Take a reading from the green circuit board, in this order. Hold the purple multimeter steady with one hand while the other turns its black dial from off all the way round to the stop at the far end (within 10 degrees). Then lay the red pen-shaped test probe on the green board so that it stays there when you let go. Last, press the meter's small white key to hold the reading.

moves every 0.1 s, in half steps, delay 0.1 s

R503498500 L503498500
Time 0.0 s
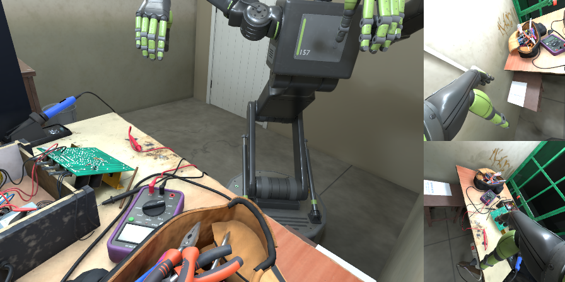C528 R474533420500600501501501400096t515488623i521606624m504606625r487607622l472604602e475480519 L575514382500600500499500600096t515512623i521394624m504394625r487393622l472396602e648485420

R503504500 L503504500
R501516502e500520500 L501518502e497518500
R501532502e500538500 L501534502e497536500
R501544502e500546500 L501546502e497546500
R503546500e499544498 L501546502e499544498
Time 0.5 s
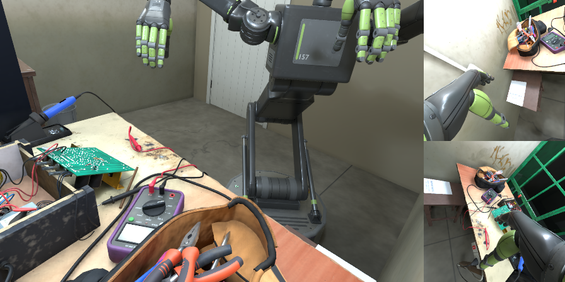C528 R473540420501600501501501400096t515488623i521606624m504606625r487607622l472604602e475487519 L575521382500600500499500600096t515512623i521394624m504394625r487393622l472396602e648492420

R503542500e499542498 L503542500e499542498
R503532500e500540500 L503532500e498536501
R503518500e500534500 L503520500e495528504
R501504502
hold
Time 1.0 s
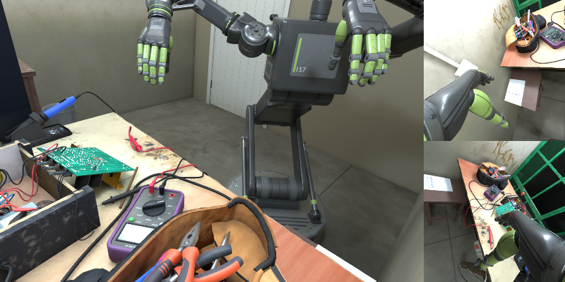C528 R474548420500600501501501400096t515488623i521606624m504606625r487607622l472604602e475496519 L575529382500600500499500600096t515512623i521394624m504394625r487393622l472396602e648500420

hold
L503500500
hold
R502498499
R496498495500502500500
R489498488499506498500e488518491
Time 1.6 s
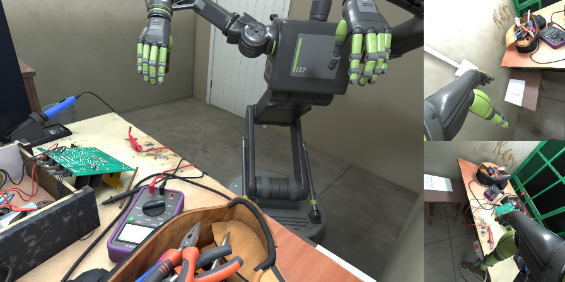C528 R473548420500600501500501400096t515488623i521606624m504606625r487607622l472604602e474495519 L575528382500600500499500600096t515512623i521394624m504394625r487393622l472396602e648500420

R481500482496510495500e480534487
R472502473495514494500e474544479
R464502465497520492500e470552470
R458504457496524491500e468560461
R456506448494528489500e470564450
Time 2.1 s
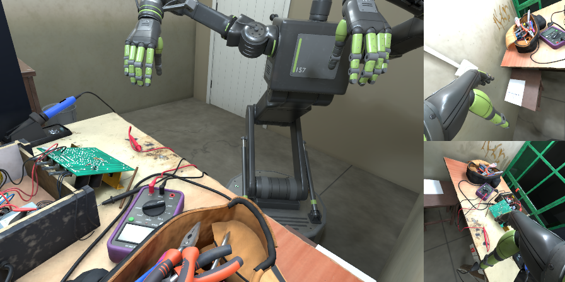C528 R466549412506600498487498401096t515488623i521606624m504606625r487607622l472604602e467508512 L575528382500600500499500600096t515512623i521394624m504394625r487393622l472396602e648500420

R456510441496532488500e473568440
R458512434496534485500e477570430
R463514428498536484500e483568418
R471514424498538484500e491562412
R480512423499540486500e502556409
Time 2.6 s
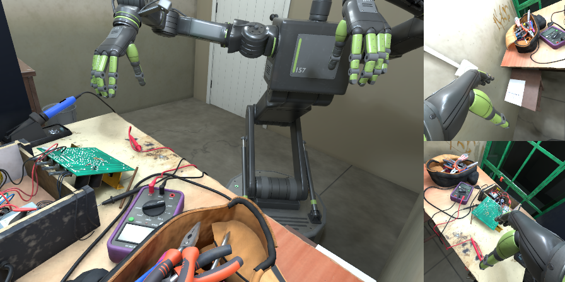C528 R455553394518598491457500410096t515488623i521606624m504606625r487607622l472604602e462526492 L575528382500600500499500600096t515512623i521394624m504394625r487393622l472396602e648500420

R488512424502540486500e506546405
R496510425502538486500
R504504429502536489500
R512502436503534490500
R516498445501530492500
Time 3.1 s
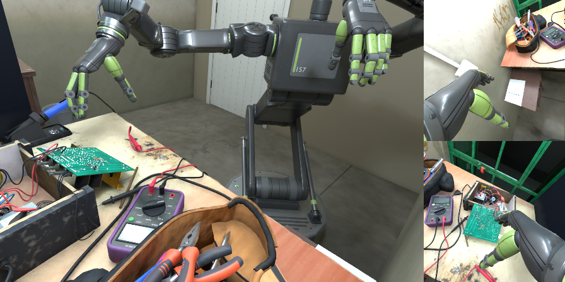C528 R453556373527595485428509431096t515488623i521606624m504606625r487607622l472604602e467536467 L575529382500600500499500600096t515512623i521394624m504394625r487393622l472396602e648500420

R516496455502526493500
R516494465502520496500
R514494475500514497500
R509496486502510499500
hold
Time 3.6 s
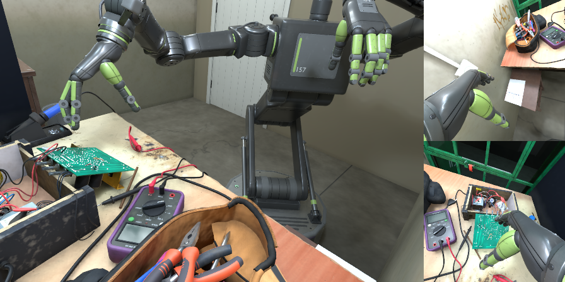C528 R456555363528594481417514446096t515488623i521606624m504606625r487607622l472604602e472536456 L575529382500600500499500600096t515512623i521394624m504394625r487393622l472396602e648500420

hold
R502496503
hold
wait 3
R504494502
hold
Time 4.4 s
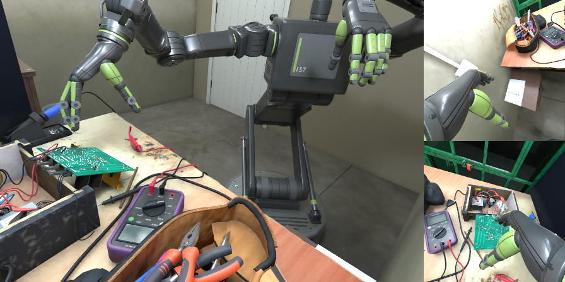C528 R457555362528594481416514448096t515488623i521606624m504606625r487607622l472604602e473536455 L575529382500600500499500600096t515512623i521394624m504394625r487393622l472396602e648500420

R504494502
hold
hold
R523500488497510502500
R547504472495520504500
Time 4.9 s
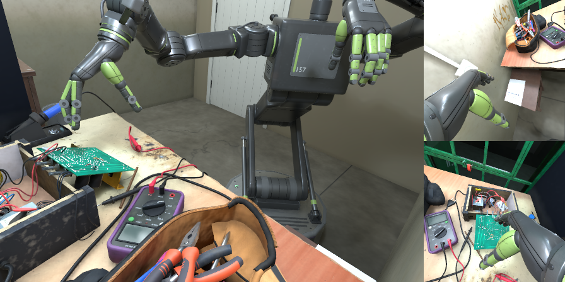C528 R459555361527594479414514450096t515488623i521606624m504606625r487607622l472604602e473537454 L575529382500600500499500600096t515512623i521394624m504394625r487393622l472396602e648500420

R566510458496528505500
R576510451496534505500
R585510446495536506500
R584512445493536508500
R578520444493538508500
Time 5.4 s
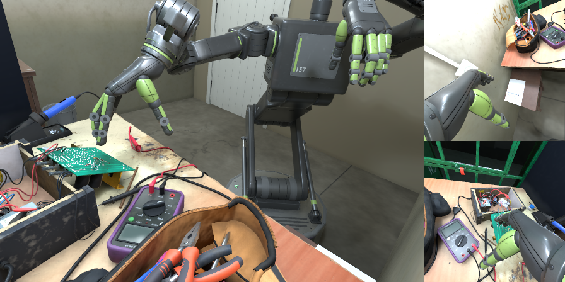C528 R476558348515594470404508475096t515488623i521606624m504606625r487607622l472604602e482539442 L575529382500600500499500600096t515512623i521394624m504394625r487393622l472396602e648500420

R568528444492540506500
R545540446494538505500
R520552450495534506500
R504550462496526505500
R498536477495518504500
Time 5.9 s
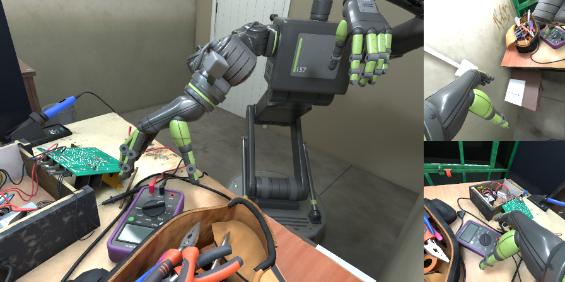C528 R488569333498592462400501508096t515488623i521606624m504606625r487607622l472604602e503541425 L575529382500600500499500600096t515512623i521394624m504394625r487393622l472396602e648500420

R497516490497510502500
hold
R501496502
hold
R501500502
R497512500
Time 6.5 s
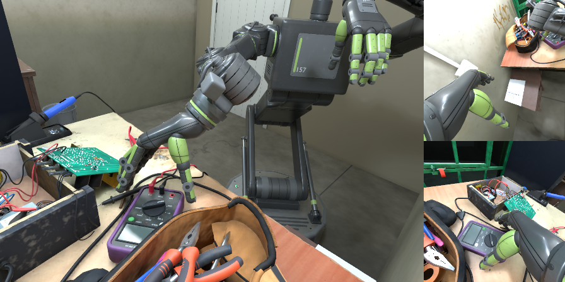C528 R487573330495592461401500515096t515488623i521606624m504606625r487607622l472604602e509540422 L575529382500600500499500600096t515512623i521394624m504394625r487393622l472396602e648500420

R493526498
R496530498500498500500
R500526500
R500524503
R500520503
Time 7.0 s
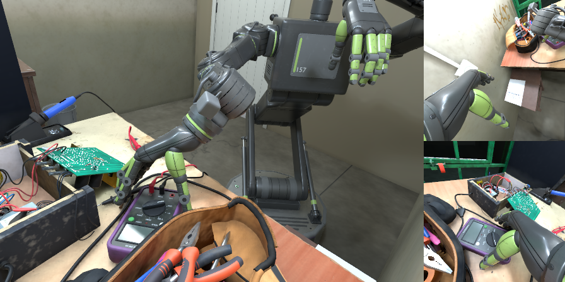C528 R486579329495592461401500514096t515488623i521606624m504606625r487607622l472604602e510543422 L575529382500600500499500600096t515512623i521394624m504394625r487393622l472396602e648500420

R501510502
hold
R502498503
hold
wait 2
Rt500511501i500489501m500488500r500488500l500491504
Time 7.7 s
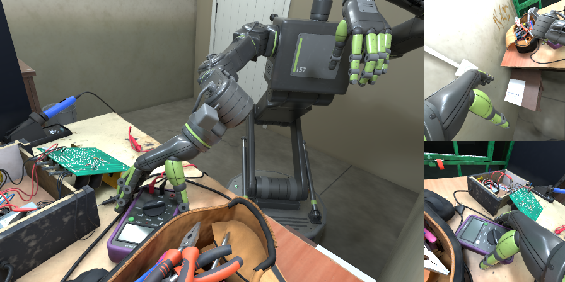C528 R486583329495592461401500514096t515488623i521606624m504606625r487607622l472604602e511544422 L575529382500600500499500600096t515512623i521394624m504394625r487393622l472396602e648500420

hold
Rt500512501i500488500m500488500r500489500l500493503
Rt500503501i500499500m500501500r500496500l500497502
Rt500509501i500498501m500502500
Rt500515501i500496501m500501500r500499500
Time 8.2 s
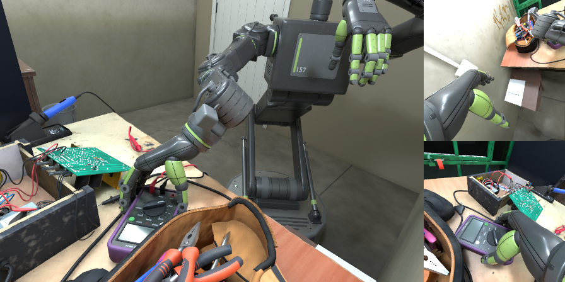C528 R486583329495592461401500514084t515497624i521595625m504596625r487594622l472596607e511544422 L575529382500600500499500600096t515512623i521394624m504394625r487393622l472396602e648500420

Rt499516501i500494501m500498500l501500500
Ri500492501m500496500r500498500l501499500
Rt498515501
Rl501500500
Rl500496502
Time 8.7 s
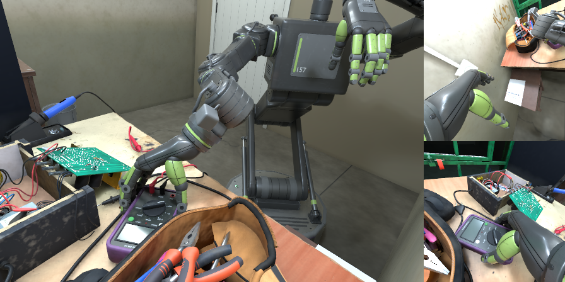C528 R486583329495592461401500514081t516499625i521595626m504596625r487595621l472596606e511544422 L575529382500600500499500600096t515512623i521394624m504394625r487393622l472396602e648500420

R507496510500502500500e491498504
R514496522l500499500
R520496533500504500500l501499501
R522494536
R522494533500504500500
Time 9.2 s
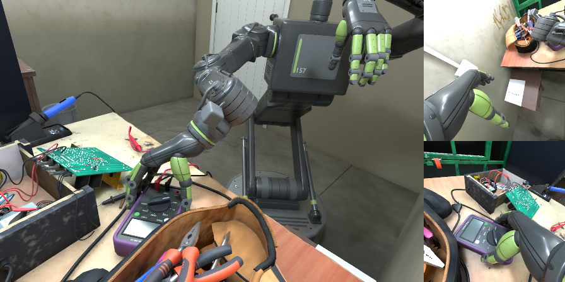C528 R488583334494592461401500516081t516499625i521595626m504595625r487595621l472596606e505547425 L575529382500600500499500600096t515512623i521394624m504394625r487393622l472396602e648500420

R522494529m500498500l500501499
R516494521500502500500t498515501r501497500l500496502
R508496511
hold
Rl500499500
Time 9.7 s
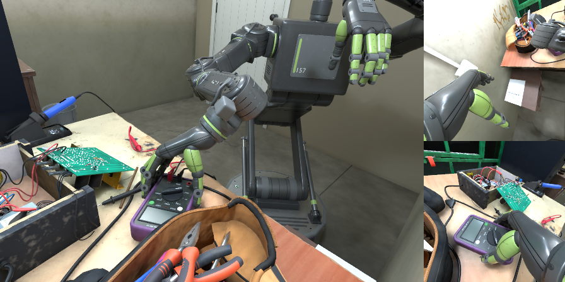C528 R492583339493592461402500518081t515499625i521594626m504595625r488595621l472596607e502549427 L575529382500600500499500600096t515512623i521394624m504394625r487393622l472396602e648500420

hold
hold
Rl501497501
hold
Rt499508501i500497500m500499500r500499500l500499501
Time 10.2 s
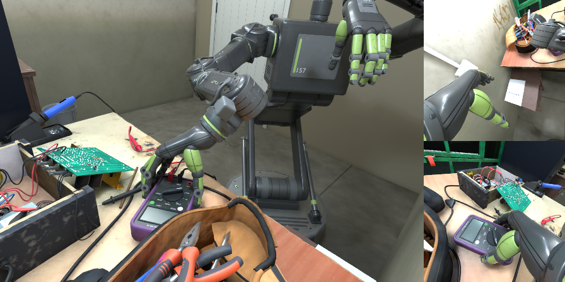C528 R492583339493592462402500518081t516498625i521594626m504595625r488594621l472595607e502549427 L575529382500600500499500600096t515512623i521394624m504394625r487393622l472396602e648500420

Rt499500500i500501500m500501500r500501500l500501500
Rt500498500i500503500m500503500r500503500l500503499
Rt500496500i500504500m500505500r500505500l500503498
Rt500492499i500505500m500510500r500510500l500507496
Ri500505500r500509500l500508496
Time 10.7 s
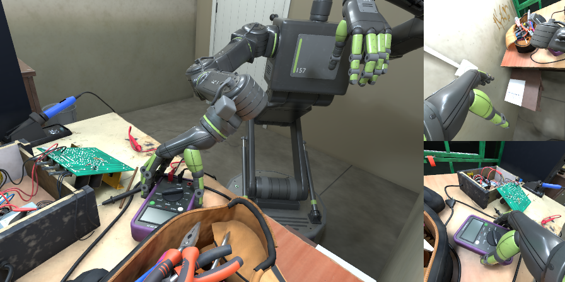C528 R492583339493592461402500518087t516495625i521597626m504598625r488597621l472597606e502549427 L575529382500600500499500600096t515512623i521394624m504394625r487393622l472396602e648500420

Ri500506499r500506500
Rl500502499
hold
hold
Rl500499500
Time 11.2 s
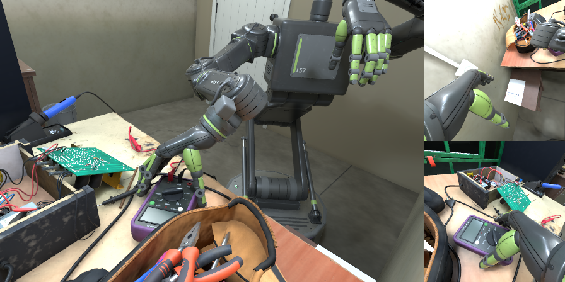C528 R492583339493592461402500518096t515489623i521605624m504606625r488606622l472605602e502549427 L575529382500600500499500600096t515512623i521394624m504394625r487393622l472396602e648500420

hold
hold
hold
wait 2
R501486502
R501466502
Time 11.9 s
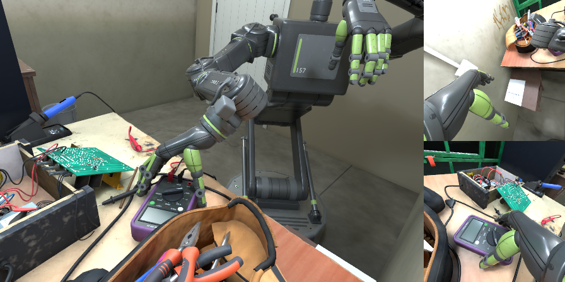C528 R492582339493592461402500518096t515489623i521605624m504606625r488606622l472604602e502549427 L575529382500600500499500600096t515512623i521394624m504394625r487393622l472396602e648500420

R502450503
R502444503
R501446502
R502454503
R502468503
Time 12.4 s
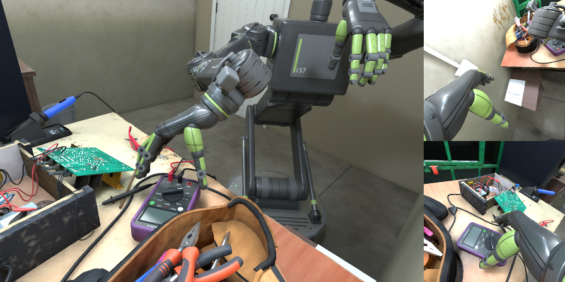C528 R492570339493592461402500518096t515489623i521605624m504606625r488606622l472604602e502543426 L575529382500600500499500600096t515512623i521394624m504394625r487393622l472396602e648500420

R501484502
hold
hold
hold
Rm500499500l500501500
Ri498501500m500483499r500492501l500500501
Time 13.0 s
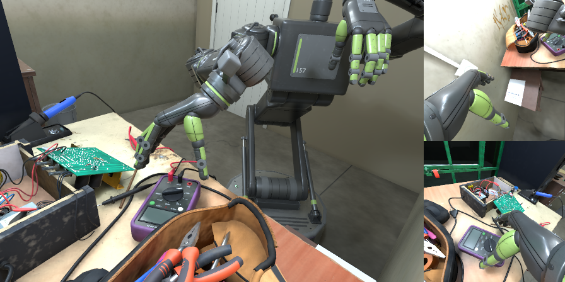C528 R492567339493592461402500518096t515489623i521605624m504606625r488606622l472604602e502542426 L575529382500600500499500600096t515512623i521394624m504394625r487393622l472396602e648500420

Ri496501500m501456487r500463496l502480507
Rt500499500i495500500m502445463r501438470l506448500
Rm502461455r502448450l507438473
Rm502483469r501476453l504460454
Rr501496478
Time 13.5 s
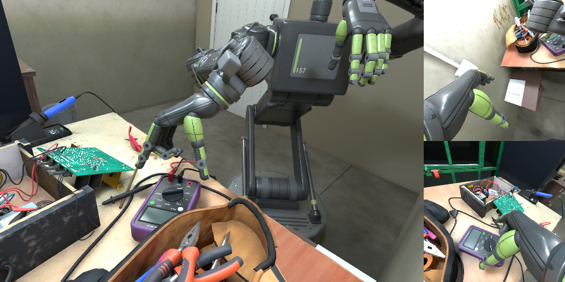C528 R492567339493592461402500518071t515488623i516604624m506545581r489540575l479538579e502542426 L575529382500600500499500600096t515512623i521394624m504394625r487393622l472396602e648500420

Rm500499493l500500484
Rr501500498l501500497
Rl501500498
Rr500500498
Rr500500498l500500498
Rl500500498
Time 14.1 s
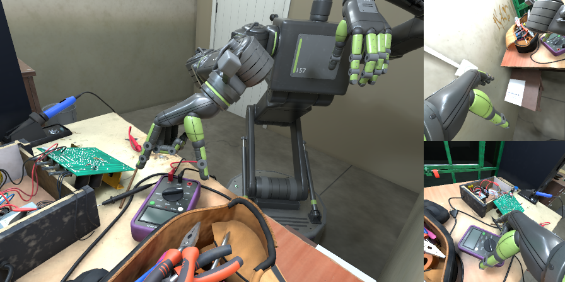C528 R492567339493592461402500518071t516488623i516604624m506544574r490540567l479539561e502542426 L575529382500600500499500600096t515512623i521394624m504394625r487393622l472396602e648500420

Lt517491502i501493497m500497500
Lt548461497i502480490m500484497r499493498l499498499
Rl500500499 Lt559431479i504471482m500471491r498479491l496494496
Lt536413459i505470476m500463482r497474486l492488490
Lt497423456m500471481r496474481l491486488
Lt481453472l492487487
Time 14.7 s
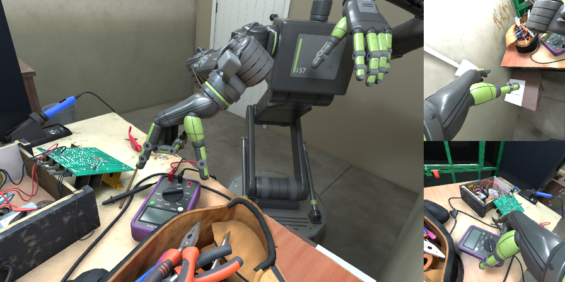C528 R492567339493592461402500518071t516488623i516604624m506544574r490540567l479539560e502542426 L575529382500600500499500600067t579446604i525366607m504363616r485373613l468390599e648500420

Lt482479487m501494493r498491491
Lt491491494r499495496
Lt494496498l499498497
Lr500499499l500500499
hold
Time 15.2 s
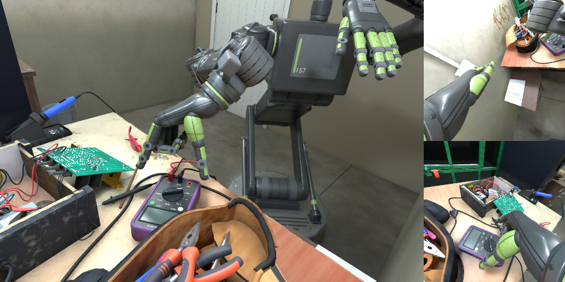C528 R492567339493592461402500518071t516488623i516604624m506544574r490540567l479539560e502542426 L575529382500600500499500600028t557397574i527360601m505347602r482355597l460379587e648500420

Ll500500499
Lr500501500l500500499
Lr500501500l499497496
Lr500497496
Ll499496495
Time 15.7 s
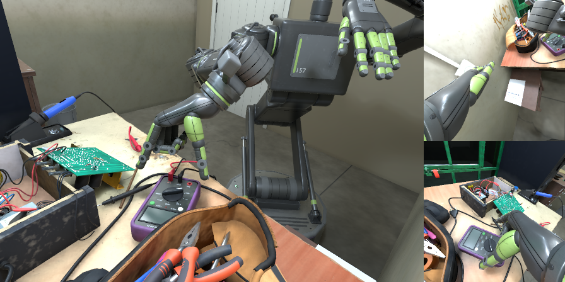C528 R492567339493592461402500518071t516488623i516604624m506544574r490540567l479539560e502542426 L575529382500600500499500600028t556396575i527360601m505347602r483360604l461381590e648500420

Li500497496
hold
hold
R502498503501492502500t499510501i499495501 L490510500497506502500
R501500502504482502500t499516501i499488501 L478526497495512504500
R500500500506472505500t500515501i500489500 L464540495492518503500
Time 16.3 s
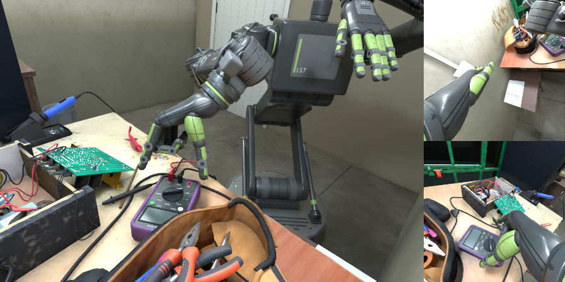C528 R492568339495593462401499511058t515497624i515597626m506544574r490540567l479539560e501543427 L572531381499600499504502600028t556396575i526360601m505347602r483359602l460380589e647502419

R500500500508466507500t500512500i500493499e473498518 L454546489489524506500
R501502502509462506500t500513500i500492499 L450552490488526507500
R501502502509462506500t500513500i500488500 L450556490489526508500
R501502502510460507500t500512500i500488500 L449556488489528508500
R501502502510460507500t500509500i500488500 L449556488488528507500e486524495
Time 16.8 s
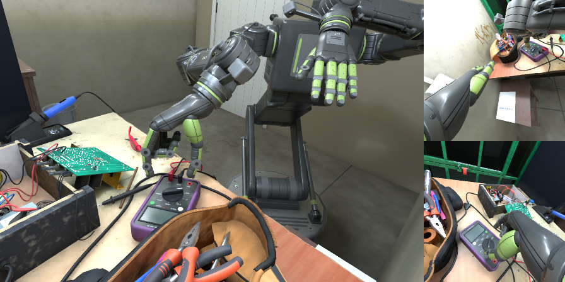C528 R492569340501596470403494476029t515517625i515579625m506544574r490540567l479539560e494543431 L558546377492599489527513595028t556396575i526360601m505347602r483359602l460380589e645512417

R503502500510460507500t500508500i500488500 L449556488488526507500e485524496
R501502502510460507500t500508500i500488500 L449554488488526507500e479532496
R500502500509460506500t501500500i500498500 L449556488489526508500e478552494
R502502499509460506500t501508498i501491498m500500499r500500498l500500499 L448556487489528508500e476560495
R503500500510460507500t500504500i500496500m500500501r500500499l501500500 L448556487488528507500e474556499
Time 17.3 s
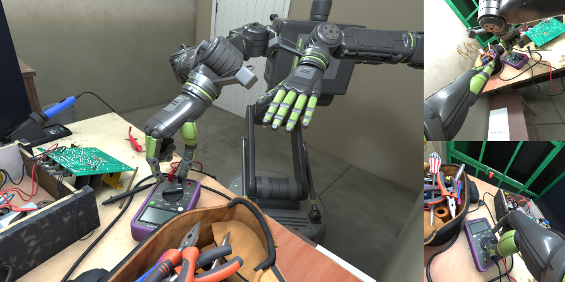C528 R492571340504598482420492441014t515526624i515566625m506544574r490540566l479539559e489543436 L543562373482597482549524583028t556396575i526360601m505347602r483359602l460380589e640522415

R503500500510460507500m500500501l500500501e489490508 L449554488488526507500
R501502502509460506500t500499500i500501500l500500501 L449554488489526508500
R500500500509460506500t501511497i502488496m500500498r500500499l500501499 L451552484489526508500
R503506500510460507500t500501500i499500500m500500499r500500501l501500500 L454554482489526508500e464554509
R504502499508462507500i499503501 L457548480488524507500e464556515
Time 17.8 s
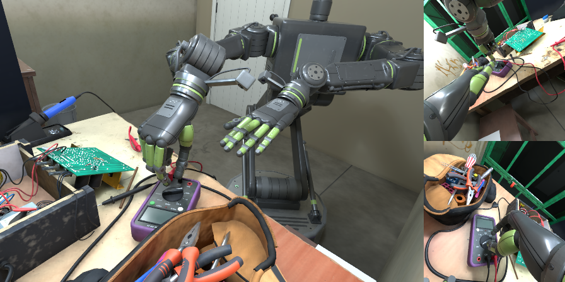C528 R492572340503600493448496415001t516535623i516557624m506544573r490540565l479539559e486541437 L528578368472593478567536565028t556396575i526360601m505347602r483359602l460380589e631535417

R504502502508466507500m500500501 L462546479489522506500
R502500503506472505500 L464540479490520507500
R501500502505480504500 L474532482492516506500
R501498502504488502500 L482520486495510504500
L492510493497506502500
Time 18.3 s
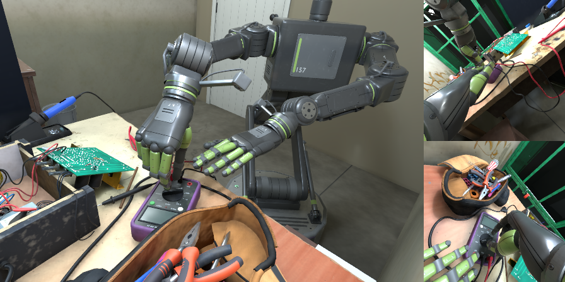C528 R492573340500600499469499405008t515530624i515563625m506544574r490540566l479539560e486541437 L519588363464590476575543551028t556396575i526360601m505347602r483359602l460380589e622542421

R504496502500498500500
R503496500
hold
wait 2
L504496505
L505494506
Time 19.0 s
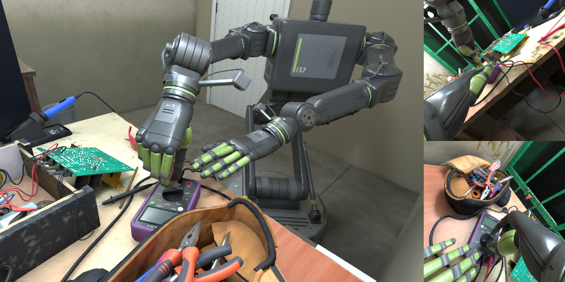C528 R492574340500600500470500405008t515530624i515563625m506544574r490540566l479539560e487540437 L519589362463590476575544549028t556396575i526360601m505347602r483359602l460380589e620542422

hold
hold
hold
L505504506
L507516510
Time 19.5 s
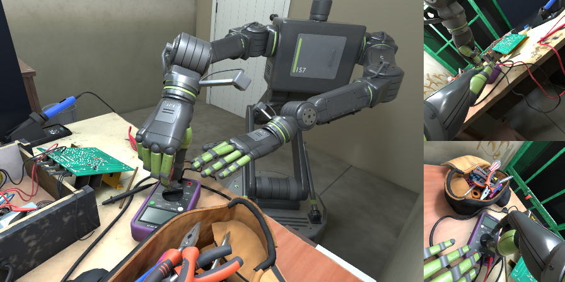C528 R492574340500600500470500405008t515530624i515563625m506544574r490540566l479539560e487540437 L519589363463590476575544549028t556396575i526360601m505347602r483359602l460380589e621542421

L507526510
L506530508
L505528506
L504522505
L502516503m500501502
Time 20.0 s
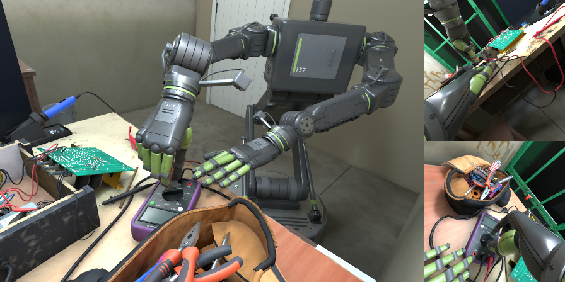C528 R492574340500600500470500405008t515530624i515563625m506544574r490540566l479539560e487540437 L520596364463590476575544549029t556396575i526360601m505346600r483359602l460380589e621547422

L502512503m500501502
Lm499502503
R501498502 L504504505m499504505
Lm499505506
Lm500505507
